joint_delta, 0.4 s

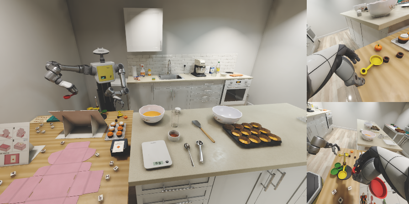R joints 85 89 -82 82 144 -70 -33, 597 -453 351, -28 28 -92, 72 70 0, 19, tips 16 32 134, 26 67 135, 7 67 135, -11 47 60. L joints 32 -1 -53 91 -19 -105 116, 606 -39 71, 32 -22 -92, -58 -82 0, 60, tips 12 -12 134, 25 -89 136, 7 -89 135, -11 -43 71. Torso joints 772. Base. Camera 2029 -486 779, -75 51 -41, 57 82 -1

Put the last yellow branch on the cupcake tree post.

R500500500501500500500485t499514496i498491497m499493497r500500500 L498503493435506563529470t503484500i500517500m500517500r500500500 B500500500
